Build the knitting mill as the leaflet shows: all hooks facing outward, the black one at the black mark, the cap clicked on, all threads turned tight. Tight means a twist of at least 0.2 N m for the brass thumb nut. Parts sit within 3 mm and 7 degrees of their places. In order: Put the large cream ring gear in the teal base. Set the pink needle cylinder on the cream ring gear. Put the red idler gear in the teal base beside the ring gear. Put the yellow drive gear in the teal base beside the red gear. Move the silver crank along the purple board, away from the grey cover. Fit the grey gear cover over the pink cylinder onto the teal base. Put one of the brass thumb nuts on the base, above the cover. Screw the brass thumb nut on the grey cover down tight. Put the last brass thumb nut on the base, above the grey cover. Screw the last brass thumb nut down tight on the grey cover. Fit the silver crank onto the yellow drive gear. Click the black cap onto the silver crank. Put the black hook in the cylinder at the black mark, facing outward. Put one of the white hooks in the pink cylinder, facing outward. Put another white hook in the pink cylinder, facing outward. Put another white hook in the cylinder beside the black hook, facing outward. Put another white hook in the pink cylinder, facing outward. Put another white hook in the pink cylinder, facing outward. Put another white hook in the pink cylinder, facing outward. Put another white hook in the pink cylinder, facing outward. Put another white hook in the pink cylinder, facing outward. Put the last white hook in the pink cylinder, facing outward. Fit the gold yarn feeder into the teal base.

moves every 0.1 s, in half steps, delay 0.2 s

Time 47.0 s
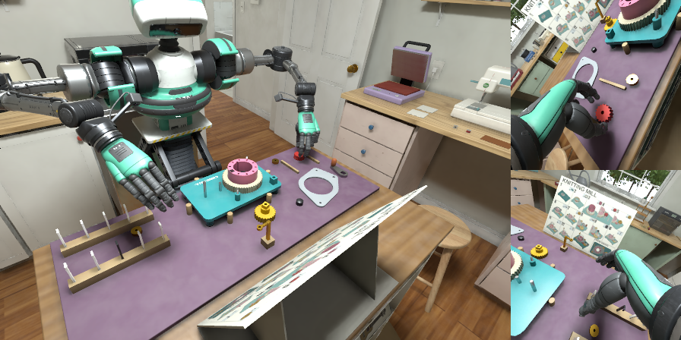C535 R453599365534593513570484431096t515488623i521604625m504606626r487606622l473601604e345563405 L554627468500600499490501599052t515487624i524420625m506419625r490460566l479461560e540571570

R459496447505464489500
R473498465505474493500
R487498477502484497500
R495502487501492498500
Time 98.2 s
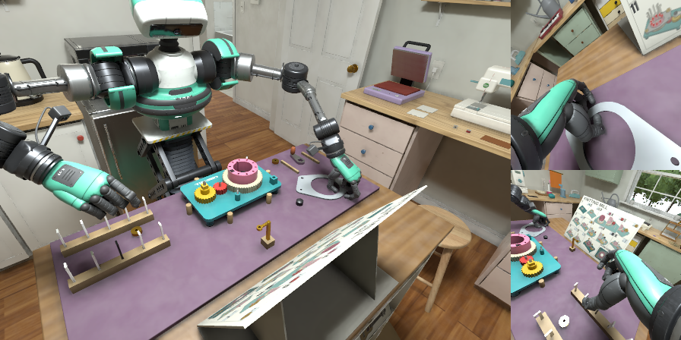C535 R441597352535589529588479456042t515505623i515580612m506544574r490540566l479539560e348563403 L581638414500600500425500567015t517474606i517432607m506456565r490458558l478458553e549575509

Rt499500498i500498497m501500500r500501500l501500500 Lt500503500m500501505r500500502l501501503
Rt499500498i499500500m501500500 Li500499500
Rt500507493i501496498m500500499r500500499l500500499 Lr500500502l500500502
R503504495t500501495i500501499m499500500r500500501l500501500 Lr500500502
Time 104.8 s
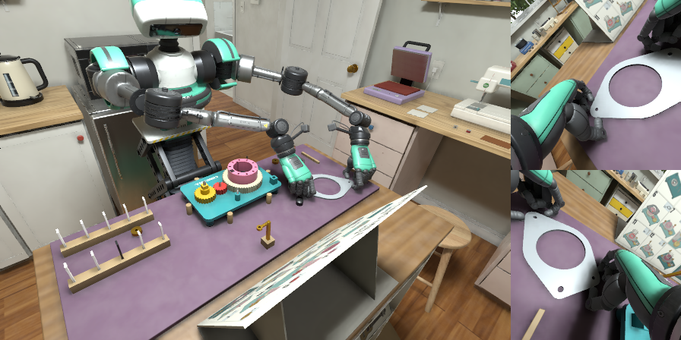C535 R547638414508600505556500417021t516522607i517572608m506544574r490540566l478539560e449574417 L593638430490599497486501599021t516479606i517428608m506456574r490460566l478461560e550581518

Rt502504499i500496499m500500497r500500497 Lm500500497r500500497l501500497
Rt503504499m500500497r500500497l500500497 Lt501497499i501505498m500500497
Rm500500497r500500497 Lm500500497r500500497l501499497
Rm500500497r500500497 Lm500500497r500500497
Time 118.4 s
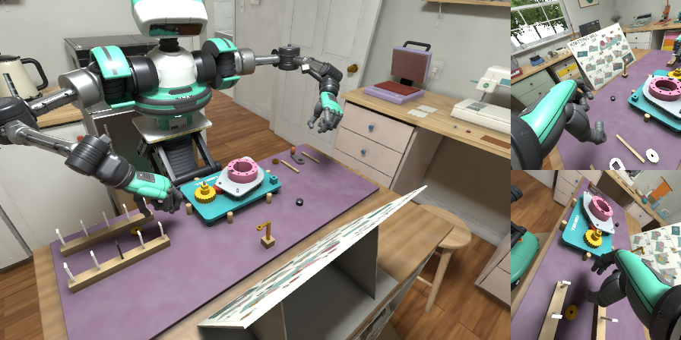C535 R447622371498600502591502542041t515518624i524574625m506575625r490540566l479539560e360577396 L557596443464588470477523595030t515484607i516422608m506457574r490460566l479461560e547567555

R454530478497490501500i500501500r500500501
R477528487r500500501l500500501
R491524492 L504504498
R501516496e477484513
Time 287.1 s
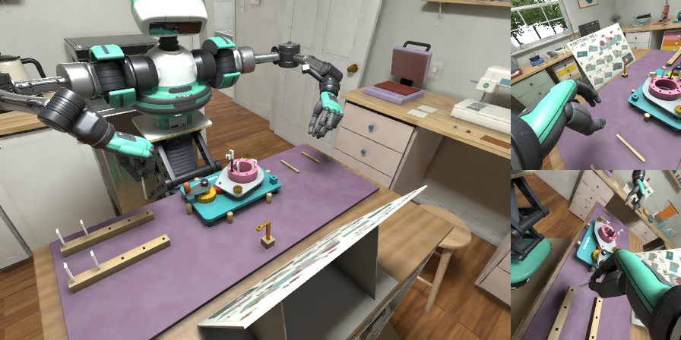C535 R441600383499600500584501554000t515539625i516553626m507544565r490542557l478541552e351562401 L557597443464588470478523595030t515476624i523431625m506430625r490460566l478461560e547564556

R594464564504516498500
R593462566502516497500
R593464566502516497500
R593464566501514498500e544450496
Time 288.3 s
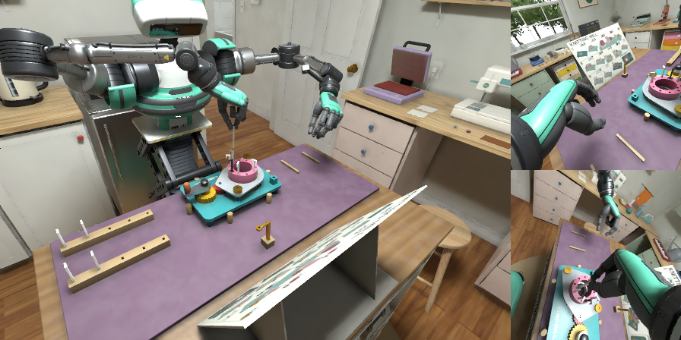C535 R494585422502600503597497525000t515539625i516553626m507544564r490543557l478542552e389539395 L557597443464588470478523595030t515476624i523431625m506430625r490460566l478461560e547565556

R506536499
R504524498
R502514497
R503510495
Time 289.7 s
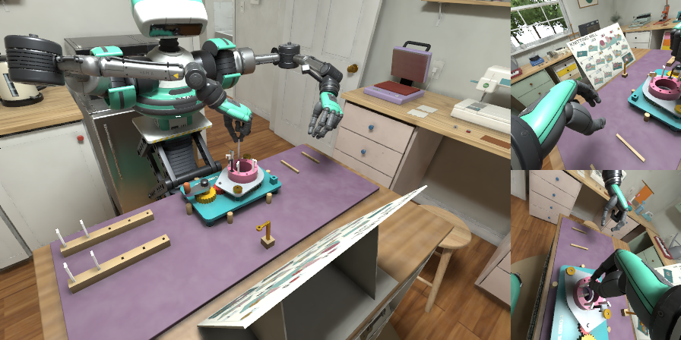C535 R497595424503600503597497523000t515539625i516553626m507544564r490543557l478542552e393542394 L557597443464588470478523595030t515476624i523431625m506430625r490460566l478461560e547565556

hold
hold
hold
hold
hold
hold
R504500498
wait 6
R504504498497500501500e482476509
R504506498494500498500
R504508498
hold
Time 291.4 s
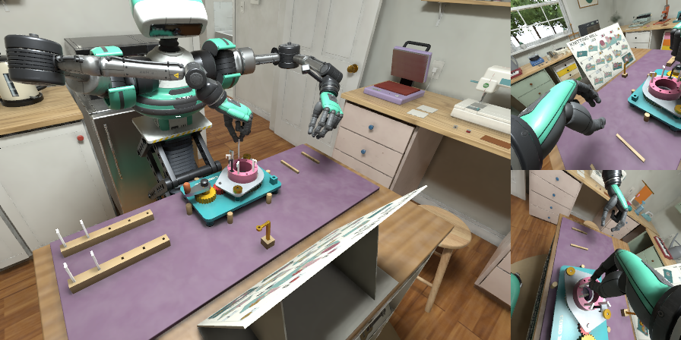C535 R497595424503600502597497523000t515539625i516553626m507544564r490543557l478542552e393541394 L557597443464588470478523595030t515476624i523431625m506430625r490460566l478461560e547565556

R502506497
R502506497
R502510497
R502512497
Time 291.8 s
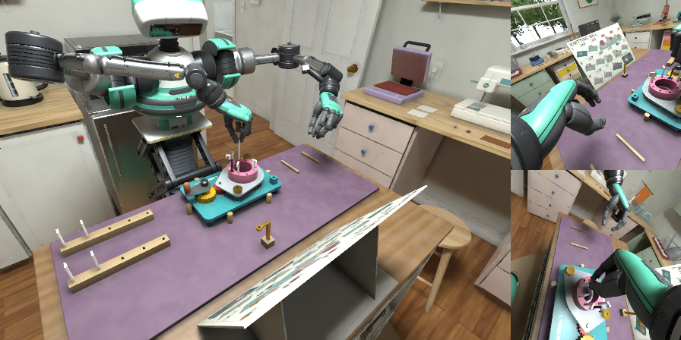C535 R497596424504600500597496523000t515539625i516553626m507544564r490543557l478542552e393541395 L557597443464588470478523595030t515476624i523431625m506430625r490460566l478461560e547565556

R502510497
hold
hold
R502508497
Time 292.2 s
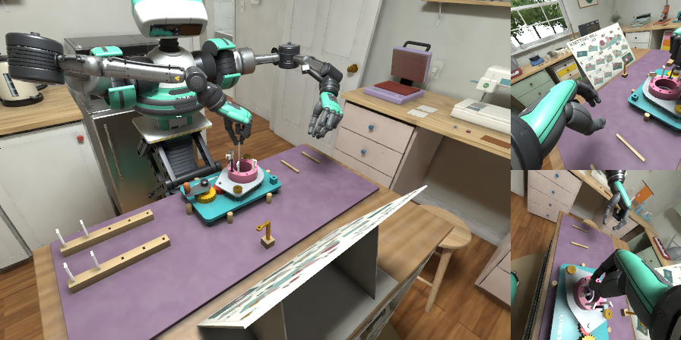C535 R497598424504600500597496523000t515539625i516553626m507544564r490543557l478542552e393541395 L557597443464588470478523595030t515476624i523431625m506430625r490460566l478461560e547565556

R502518497
R502526497
R504530498t502508497i501492497
R504526498
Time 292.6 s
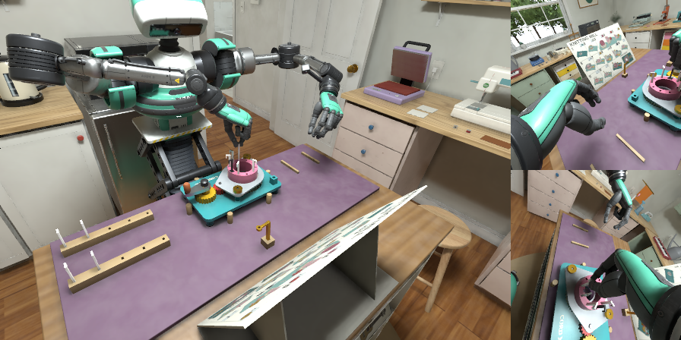C535 R497600424504600500597496523000t515539625i516553626m507544564r490543557l478542552e394542394 L557597443464588470478523595030t515476624i523431625m506430625r490460566l478461560e547565556

R502518497
R502508497
R502504497
hold
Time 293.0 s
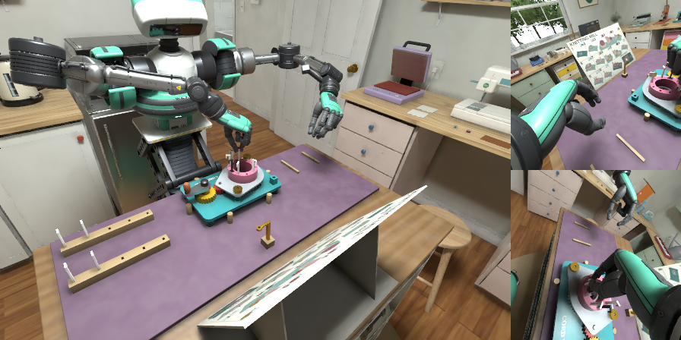C535 R497604424504600500597496523000t515539624i516553626m507544564r490543557l478542552e394543394 L557597443464588470478523595030t515476624i523431625m506430625r490460566l478461560e547565556

hold
hold
Rt501506498i501494498
Rt500502499i500498499
Rt500499500i500501500
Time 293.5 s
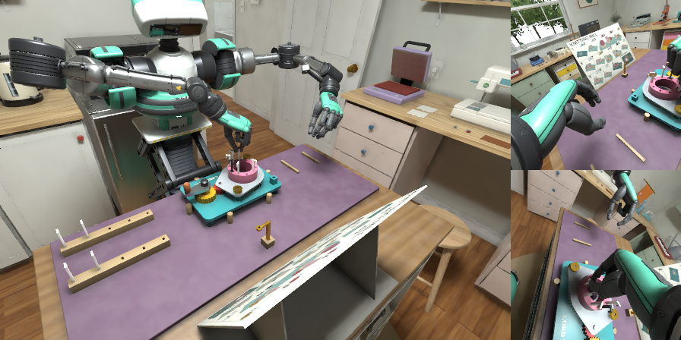C535 R497604424504600500597496523000t515539624i516553626m507544564r490543557l478542552e394543394 L557597443464588470478523595030t515476624i523431625m506430625r490460566l478461560e547565556

Rt500499500i500501500
Rt500498500i500502500
Rt500497500i499502500
Rt500496500i499504500
Ri499505500m500500502r500499502l500499501
Rt500499500m500499505r500500503l500500503
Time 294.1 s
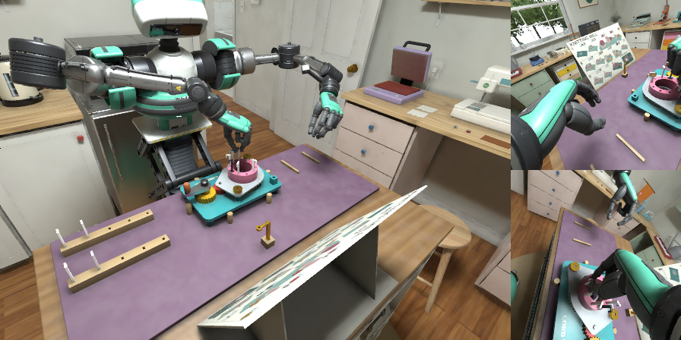C535 R497604424504600500597496523000t515536624i516556626m507544564r490543557l478542552e394543394 L557597443464588470478523595030t515476624i523431625m506430625r490460566l478461560e547565556

Ri500502500m500500504r500500504l501498505
R502500497r500499503l501499503
R502492497m500500502r500499503l500500502
R501480496l500500502e479474510
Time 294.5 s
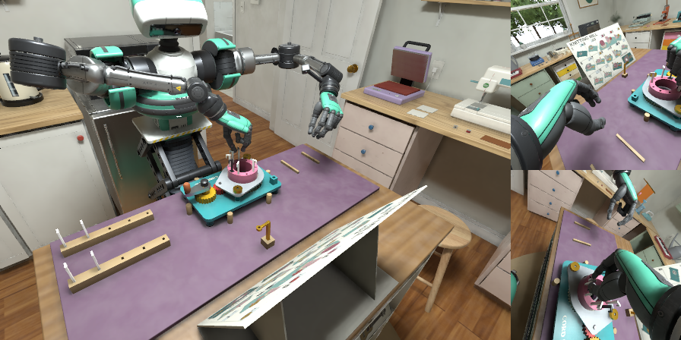C535 R497604424504600500597496523003t515534624i515560626m507544568r490542560l478541554e394543394 L557597443464588470478523595030t515476624i523431625m506430625r490460566l478461560e547565556

R489468488500498500500m499500502r500500502e464476510
R475462476499496502500m499500502r500500502
R452472457501492503500m500500502r500500502l500500501
R433486442501490503500m500500502l500500501
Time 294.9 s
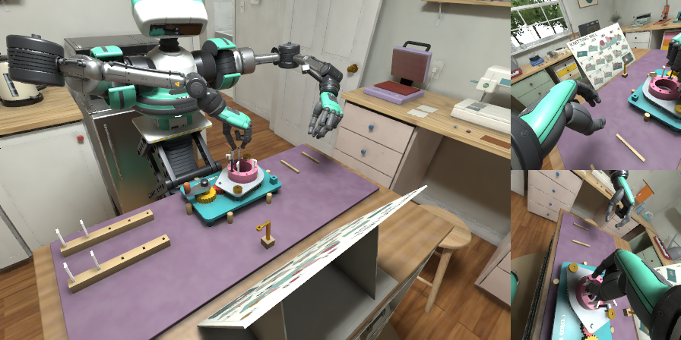C535 R496601423504600500597496524003t515534624i516560626m507544570r490541563l478540557e393542394 L557596443464588470478523595030t515476624i523431625m506430625r490460566l478461560e547564556

R417504431502488501500m500500502r500499501e392530506
R410512429500486500500m500500502r500499501
R409516428499486502500l501499501
R410518429499486504500r500500501
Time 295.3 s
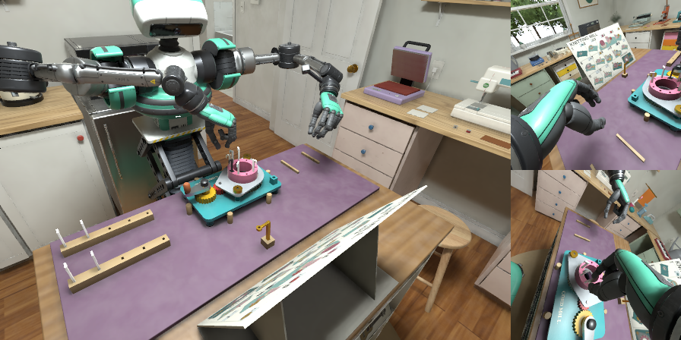C535 R483597414503600500595497530003t515534624i516560626m506544573r490541565l478540559e379547393 L557597443464588470478523595030t515476624i523431625m506430625r490460566l478461560e547565556

R412520427499488504500
R411520425501486503500
R410520426501486503500e421530538
R408520425501486503500
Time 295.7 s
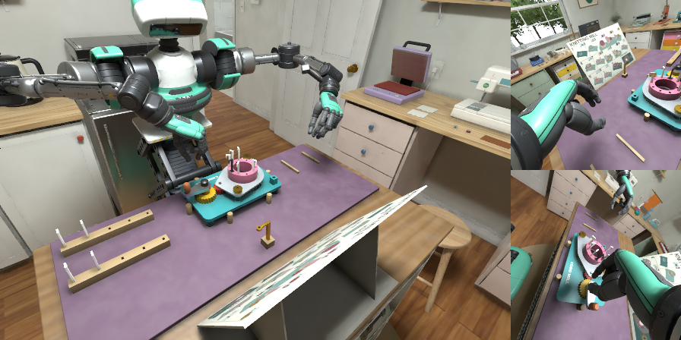C535 R464600400502600500592498538003t515534624i516560626m506544574r490540566l479539560e362556396 L557597443464588470478523595030t515476624i523431625m506430625r490460566l478461560e547565556

R410520426499488504500
R410522426499488504500
R410520426499486504500
R408522425501486503500
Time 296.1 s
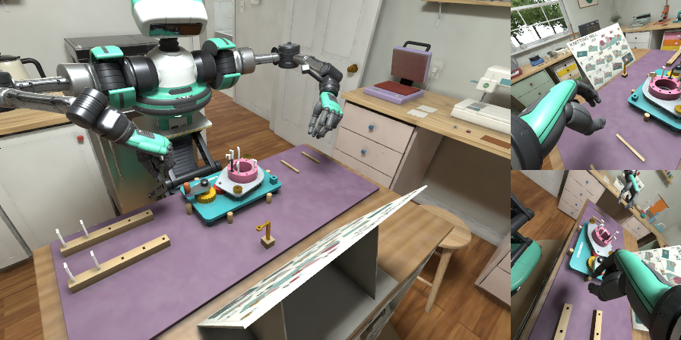C535 R445603386502600500588499547003t515534624i516560626m506544574r490540566l479539560e351561401 L557597443464588470478523595030t515476624i523431625m506430625r490460566l478461560e547565556

R408520425501486503500
R410520426499488504500
R417518431498488503500
R425518436498488503500
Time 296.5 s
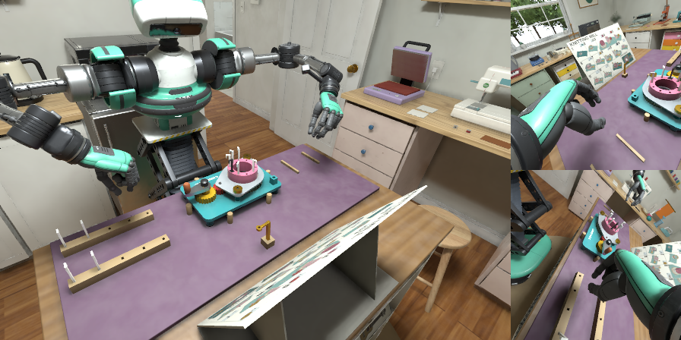C535 R427607372501600500584499555003t515534624i516560626m506544574r490540566l479539560e346565404 L557597443464588470478523595030t515476624i523431625m506430625r490460566l478461560e547565556

R441522448501490503500
R459528460501494503500
R480528476
R492524490
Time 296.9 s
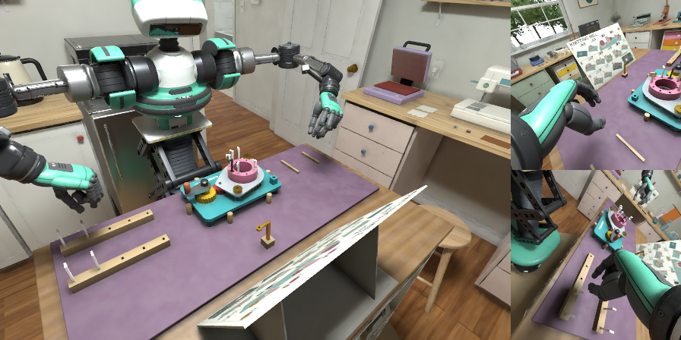C535 R411610361500600499579501561003t515534624i516560626m506544574r490540566l479539560e346566404 L557597443464588470478523595030t515476624i523431625m506430625r490460566l478461560e547565556

hold
hold
R502504494
R502504494
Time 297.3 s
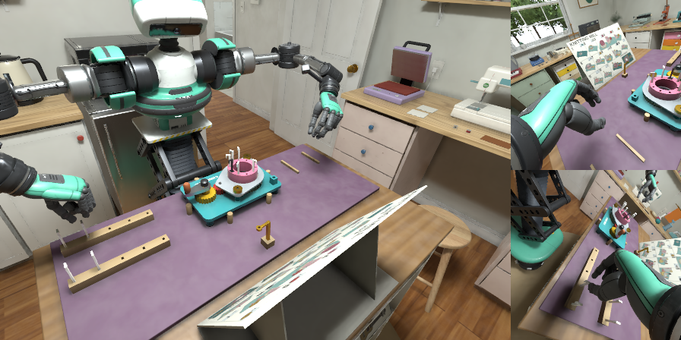C535 R408614359499600499579501562003t515534624i516560626m506544574r490540566l479539560e347567404 L557597443464588470478523595030t515476624i523431625m506430625r490460566l478461560e547565556

hold
hold
hold
hold
R501504496
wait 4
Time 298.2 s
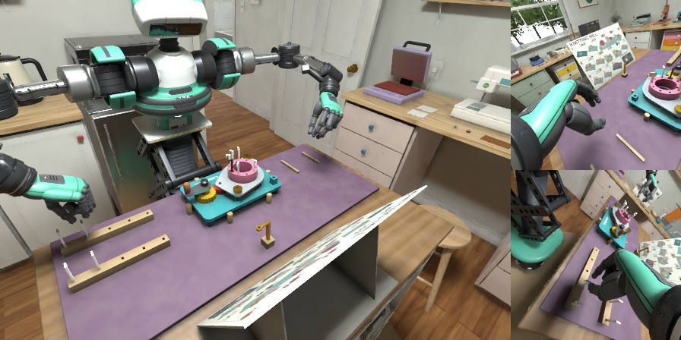C535 R408614358499600499579501562003t515534624i516560626m506544574r490540566l479539560e347567404 L557597443464588470478523595030t515476624i523431625m506430625r490460566l478461560e547565556

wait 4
R501508496500498500500
R501516496500496500500
R501522496502496501500
R499524497502496501500
R501522496
R501516496
